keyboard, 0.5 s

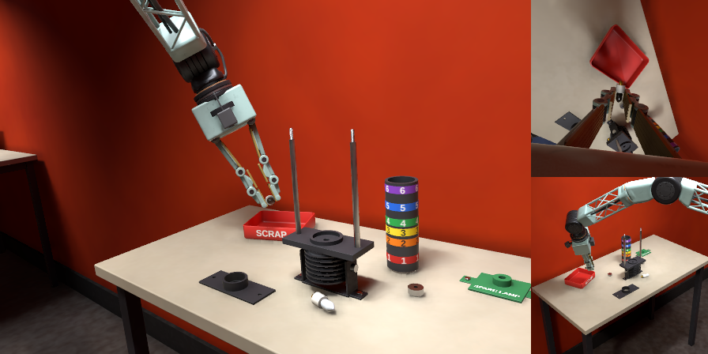R -19 258 949, 39 92 -10, 92 -37 13, 20. Camera 378, -2 22 97, 100 9 0

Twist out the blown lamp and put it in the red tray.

> d13 f39 w46 i11 e15 j18 x20
